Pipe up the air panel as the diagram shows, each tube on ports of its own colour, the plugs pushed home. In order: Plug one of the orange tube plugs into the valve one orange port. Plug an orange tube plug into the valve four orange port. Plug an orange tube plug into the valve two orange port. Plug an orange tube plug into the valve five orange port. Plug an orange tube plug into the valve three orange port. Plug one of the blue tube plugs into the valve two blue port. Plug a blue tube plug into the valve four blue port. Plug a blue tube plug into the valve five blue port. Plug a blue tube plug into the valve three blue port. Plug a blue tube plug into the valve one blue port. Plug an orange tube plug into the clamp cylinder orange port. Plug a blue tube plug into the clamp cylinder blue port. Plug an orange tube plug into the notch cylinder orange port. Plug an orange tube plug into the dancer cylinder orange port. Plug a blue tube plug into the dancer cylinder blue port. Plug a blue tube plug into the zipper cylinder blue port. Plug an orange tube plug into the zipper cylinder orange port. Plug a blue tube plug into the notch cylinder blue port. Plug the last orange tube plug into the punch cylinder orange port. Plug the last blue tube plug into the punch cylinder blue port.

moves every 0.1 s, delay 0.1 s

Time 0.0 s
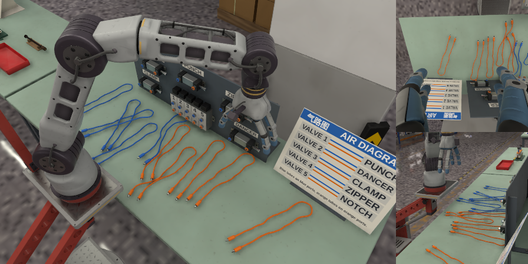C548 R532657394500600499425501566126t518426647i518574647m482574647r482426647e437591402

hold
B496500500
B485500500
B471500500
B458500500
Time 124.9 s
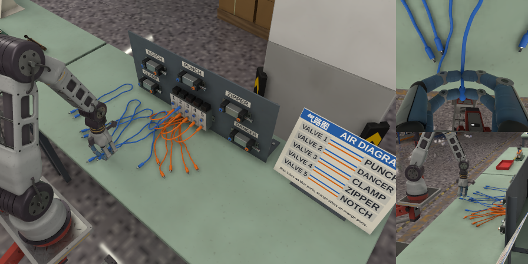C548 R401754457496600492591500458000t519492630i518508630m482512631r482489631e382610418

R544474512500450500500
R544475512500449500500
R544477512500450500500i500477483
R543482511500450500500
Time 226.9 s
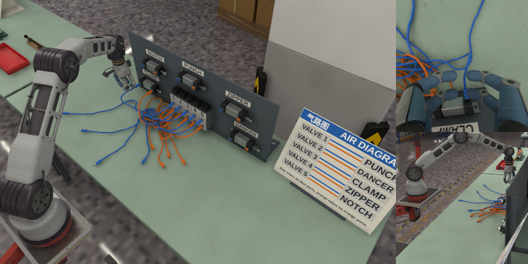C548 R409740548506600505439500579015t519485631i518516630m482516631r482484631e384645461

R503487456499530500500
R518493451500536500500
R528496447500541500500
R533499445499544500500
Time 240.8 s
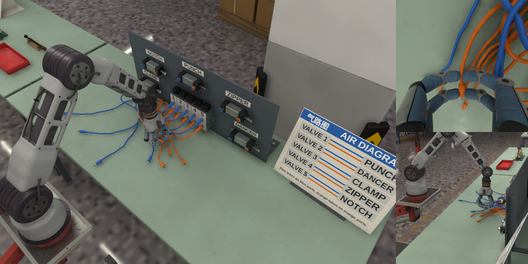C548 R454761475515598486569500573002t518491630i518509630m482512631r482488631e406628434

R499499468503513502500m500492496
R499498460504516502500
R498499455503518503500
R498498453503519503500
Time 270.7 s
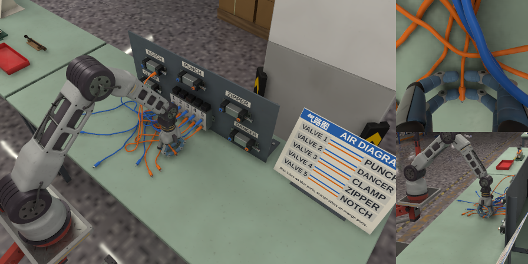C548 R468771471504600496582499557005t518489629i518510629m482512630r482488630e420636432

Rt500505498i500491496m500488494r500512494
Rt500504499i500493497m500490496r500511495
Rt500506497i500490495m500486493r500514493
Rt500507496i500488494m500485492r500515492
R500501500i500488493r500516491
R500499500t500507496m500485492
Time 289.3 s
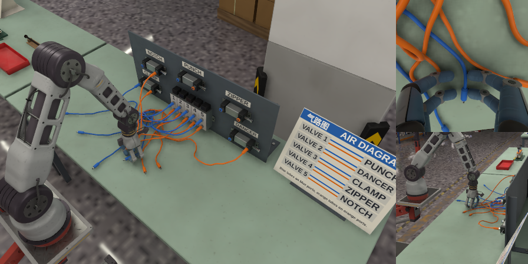C548 R423771464493600495561500421021t518480631i518517631m482517630r482483630e402624432

Rt500503499i500496498m500496498r500504498
R500502500t500504498i500493497m500493497r500507497
hold
R500502500t500501501i500503502m500503502r500497502
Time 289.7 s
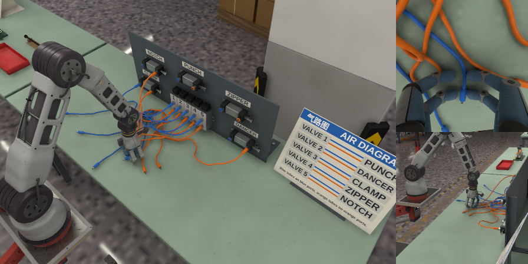C548 R423771465493600495561501421014t519483629i518513629m482513629r482487628e402625432

Rt500499502i500506503
Rm500506503r500494503
Rt500500502i500502502m500501501r500499501
Rt500504501i500497501m500495500r500504500
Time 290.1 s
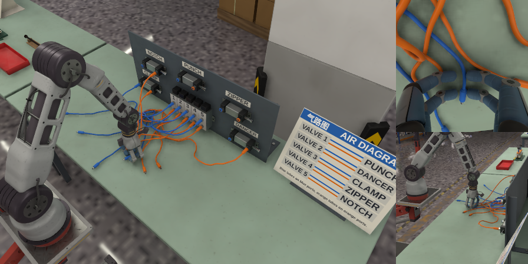C548 R423771465493600496561501421016t519484630i518516630m482517631r482483631e402625432

Rt500505501i500496501r500506500
R500503499i500495500m500494499
Rt500502499i500497499m500496498r500504498
Rt500505497i500492496m500491495r500509495
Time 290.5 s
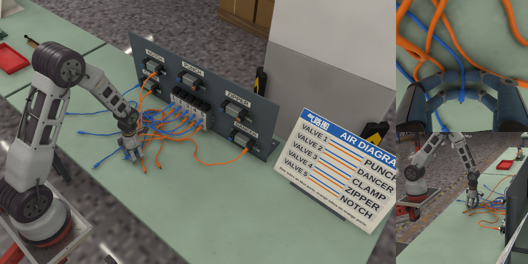C548 R423771465493600496561501421008t519488630i518512630m482512631r482487631e402624432

Rt500509495i500487492m500486491r500514491
Rr500514492
Rt500507497i500489494m500486493r500514492
R500501500r500515492
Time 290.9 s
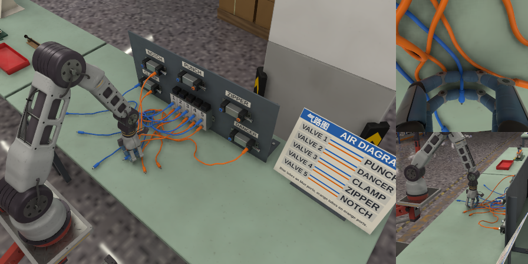C548 R423771465493600496561501421002t519491628i518509628m482511629r482488630e402625433

R500499500t500507497
R500491499m500486492
R500480500t500507496i500488493r500516491
R500477500t500507496m500485492
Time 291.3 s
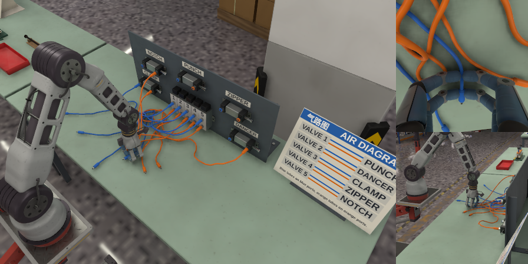C548 R423770464493600495561500421001t519491629i518509629m482510630r482488631e401624432

R500482500
R500490500
R500496500t500508496
Rm500485491
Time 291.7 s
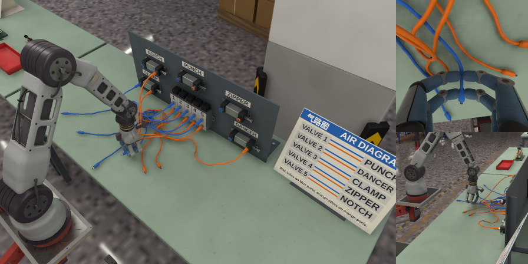C548 R423762464493600495561500421001t519492629i518509629m482510630r482488631e398619427

hold
Ri500487492
R500498500500499500500t500512492i500480487m500479486r500523485
R501496500500497500500t500513491i500479485m500477484r500525483
R505488499500490500500i500479485
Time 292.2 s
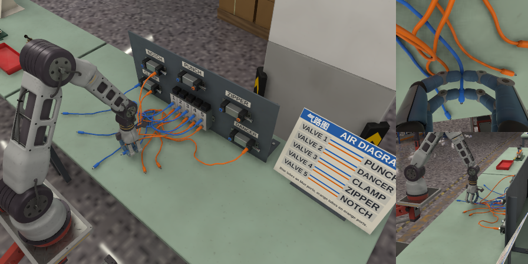C548 R423761464493600495562500422000t519492629i518509629m482510630r482488631e397619426

R511477497500481500500t500514491i500479485m500476483
R516463496500470500500
R520453495500462500500
R523448494500457500500r500526482
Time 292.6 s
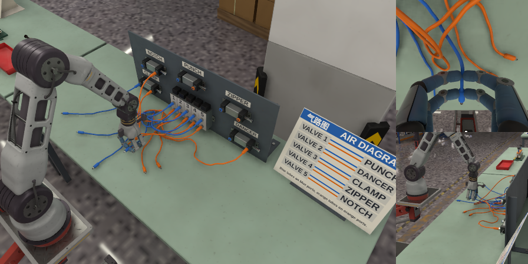C548 R427752463495600493581500442000t519493629i518509629m482510630r482488631e395615421

R526448493500454500500i500478484
R531456492500452500500t500514490
R539468490500451500500
R546480489499450500500
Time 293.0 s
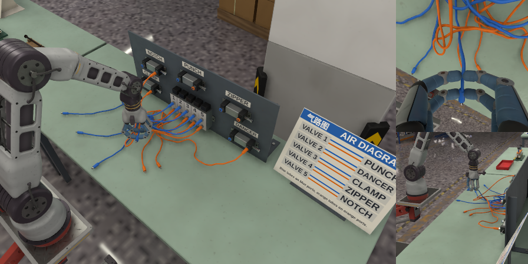C548 R441728459501600492599500516000t519493630i518509630m482510630r482488631e391608408

R551489487499449500500
R552495486500450500500
R553497485500451499500
R552498486500452499500
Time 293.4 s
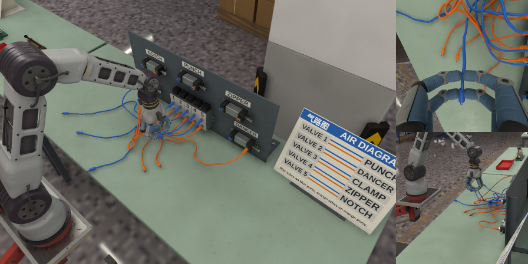C548 R460724454506600494568501573000t519493630i518509630m482510630r482488631e396610407

R551498486500452499500
R551498486500453499500
R551499487500454499500
R550503488500454500500
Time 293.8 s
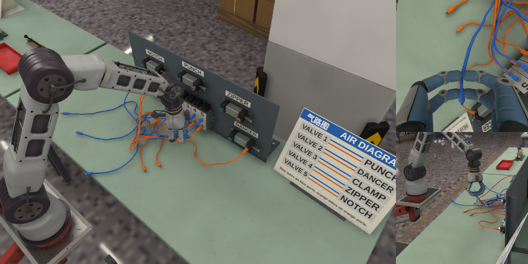C548 R483723448510600499503500600000t519493630i518509630m482510630r482488631e407614405

R544512492501459500500
R538524498501467499500
R530533503500474499500
R525539506500479499500
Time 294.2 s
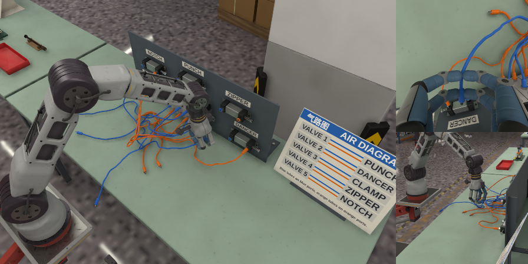C548 R503728444508600505446500584000t519493629i518509630m482510630r482488631e422623405

R522540510500484499500
R521537513500486499500
R520529515501489499500
R519520516501493500500
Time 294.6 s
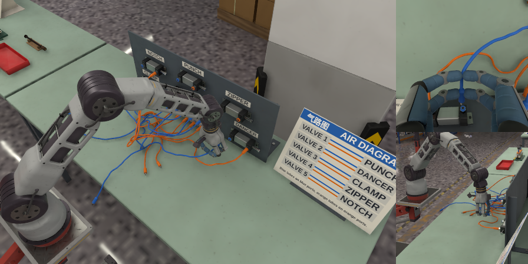C548 R513745448507600507426501567000t519493629i518509630m482510630r482488631e434636410

R514511515
R509506512500499499500
R505501506500499499500
R503501502
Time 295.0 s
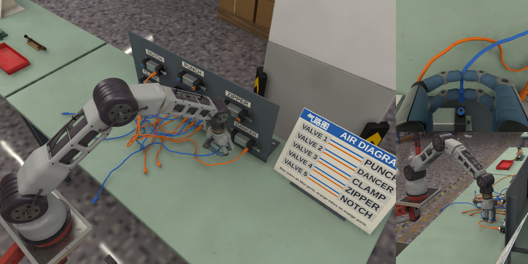C548 R519751454506599508421500562000t519493629i518509630m482510630r482488631e440644414

hold
hold
hold
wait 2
R501500501
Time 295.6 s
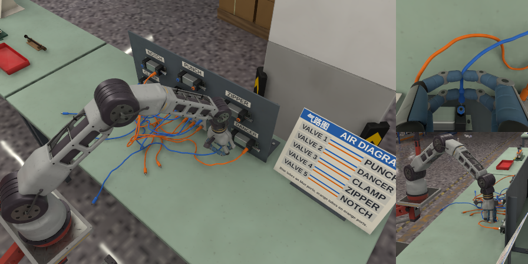C548 R520751455507599508421501562000t519493629i518509630m482510630r482488631e440645414

R503500503499501501500
R505500506497501502500
R507499508497501502500
R507499508498501502500
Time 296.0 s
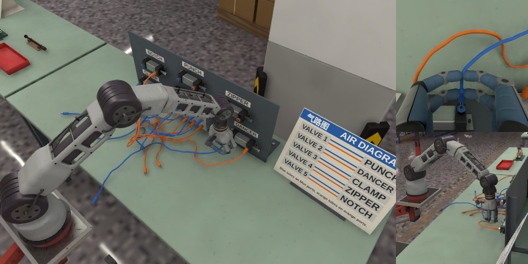C548 R521751457505600505422501562000t519493629i518509630m482510630r482488631e441647416

R506500507
R505501506
R505500506
R506500508
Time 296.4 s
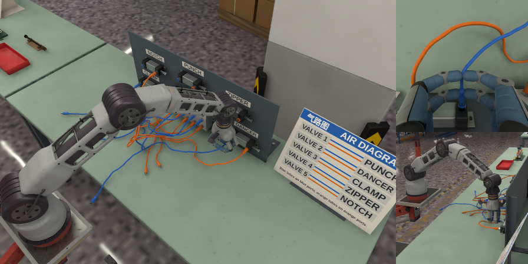C548 R524751459503600504423500563000t519493629i518509630m482510630r482489631e444652418

R506499508
R506499508r500525483
R504500505
R504500505
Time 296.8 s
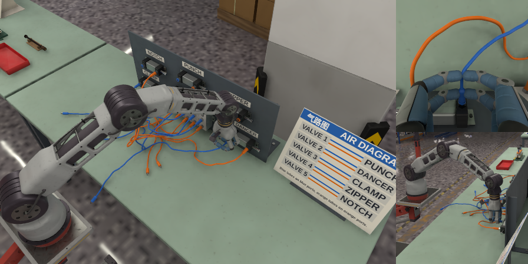C548 R525751460503600504423500563000t519493629i518509630m482510630r482489630e444654419

hold
hold
R502500502
R499500500
R499500499
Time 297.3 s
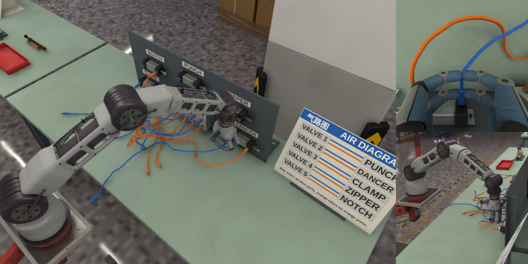C548 R525751460504600504423500563000t519493629i518509630m482510630r482489631e444654418

R499500499
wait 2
Rt499511492i500480486m500478485r500523485
R500501500t499504496i500489493m500488492r500513492
Rt500495500i500502499m500500498r500501498
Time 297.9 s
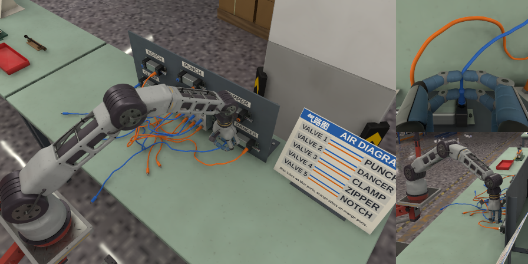C548 R525751460504600504423500563000t519493629i518509630m482510630r482488631e444653418

R500500500t500492501i500506501m500505500r500496500
R499499500t500492501i500507500m500506500r500496500
R499498499i500506500m500505501
R498495498500501500500
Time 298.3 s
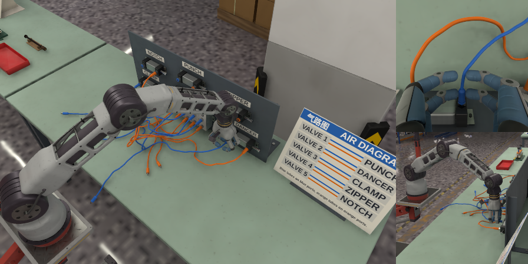C548 R524751460504600504423500563014t518485630i518515631m482515630r482485630e444653418

R496491496500503500500t500500501i500501500m500500501
R492484490500508500500t500501500i500499500m500499500
R487478484499514500500t500501500i500498500
R480475479499521500500r500501500
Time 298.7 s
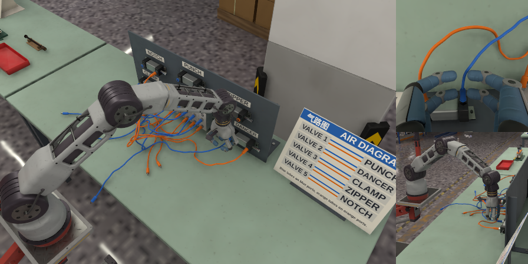C548 R521744456504600503431501572016t518485630i518516631m482516631r482484630e440645415

R474475477500527501500
R465479479500534501500
R457485484499539501500
R447491490499543502500
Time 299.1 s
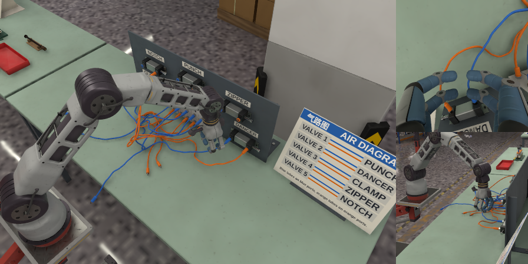C548 R508736448505600502466500594015t518485630i518515631m482515631r482485630e431633410

R441497495499547502500
R438499498500549502500
R437500498500550502500
R436500498500551502500
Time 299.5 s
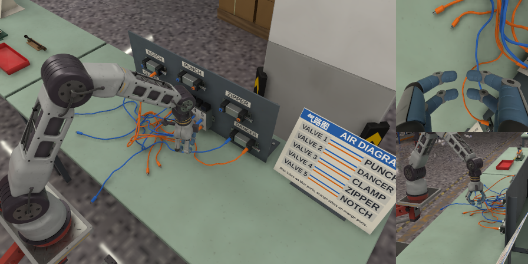C548 R479735446503600499544500590015t518485630i518515631m482515631r482485630e411617407

R437501498500551501500
R437500498500551501500
R437500498501551501500
R436500498501550501500
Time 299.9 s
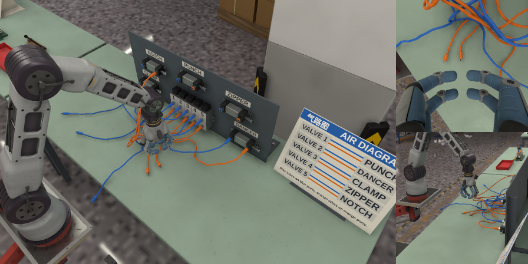C548 R454735446501600498591499542015t518485630i518515631m482515631r482485630e399610405

R437500498501550501500
R438501498501550501500
R441500498501547501500
R451500498500539501500
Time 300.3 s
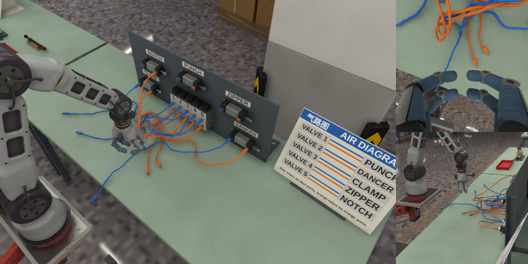C548 R427735445501600500595499469015t518485630i518515631m482515631r482485630e384604399

R463500498500530500500
R478501499500519500500
R490500500500509501500
hold
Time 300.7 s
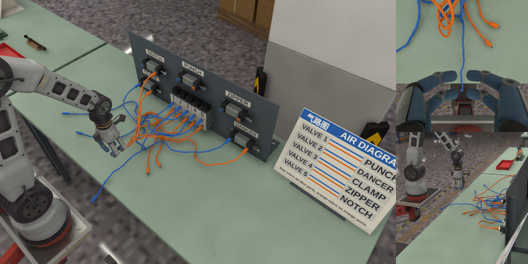C548 R413735445501600500577499436015t518485630i518515631m482515631r482485630e375602395

hold
R500500500
hold
R500501500t500498500i500502500m500502500r500498500
R500505500501502499500
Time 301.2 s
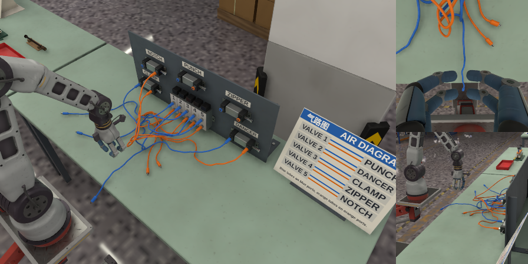C548 R413735445500600500576500435015t518485630i518515631m482515631r482485630e375602395

R501513499502505498500
R502531498503510497500
R503547497505514495500
R502553497504512495500
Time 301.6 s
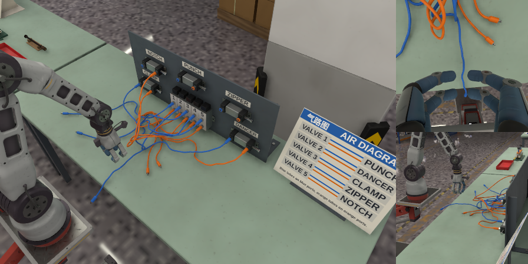C548 R413745444504600503568500427018t518483630i518517631m482517631r482483630e378603399

R501549498503508497500
R500537500
R499522500501501499500
R500511500
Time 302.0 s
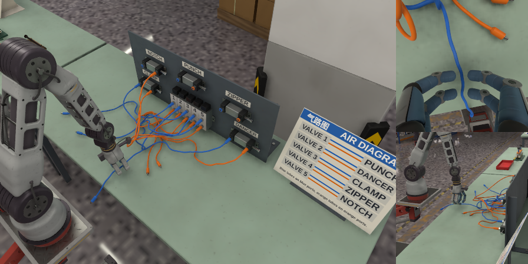C548 R414764444508599506560500420018t518483630i518517631m482517631r482483630e390611416

R500505499
hold
R500500500
hold
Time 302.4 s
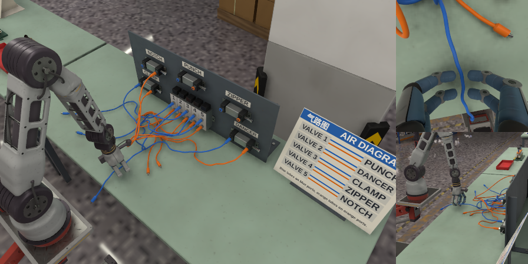C548 R414766444509599507560500420018t518483630i518517631m482517631r482483630e392613418

hold
Rt500502500i500498500m500498500r500502500
Rt500506500i500495500m500495500r500505500
hold
Ri500495500m500495500r500505500
Rt500500499i500497499m500497499r500502499
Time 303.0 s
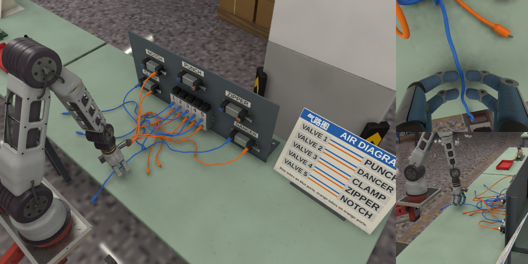C548 R414766444509599507560500420009t518488630i518513631m482513631r482487630e392613418

Rt500503497i500493496m500493496r500507496
Rt500501500i500499500m500499500r500501500
Rt500501500i500497499m500497499r500503499
Rt500503499i500494497m500493497r500506497
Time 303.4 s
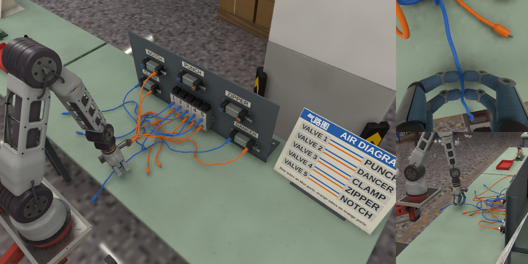C548 R414766444509599507560500420005t518489629i518510630m482511630r482490630e392613418

Rt500505497i500491495m500491495r500509495
Rt500505497i500491495m500490495r500510495
Rt500507496i500488493m500487493r500513493
Rt500508496i500488493
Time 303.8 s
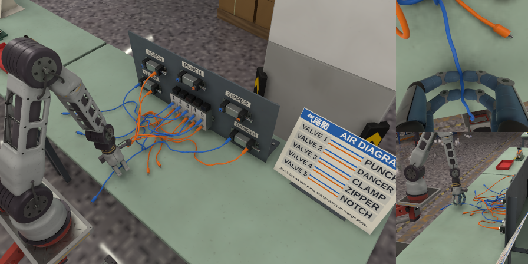C548 R414766444509599507560500420002t518490629i518508629m482509629r482491629e392613418

R500498500i500488493r500513493
R500496500
R500493500i500487493m500486493
R500491500
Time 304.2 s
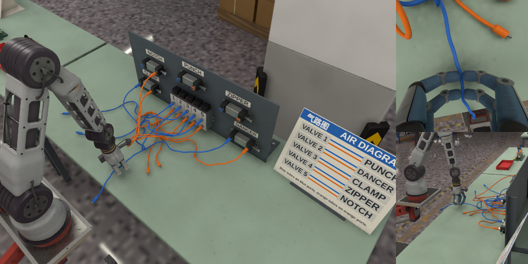C548 R414764444509599507560500420002t518490629i518508629m482509630r482492629e391612417

R500491500t500508496
R500494500m500486492r500514492
hold
Rt500509495i500487492
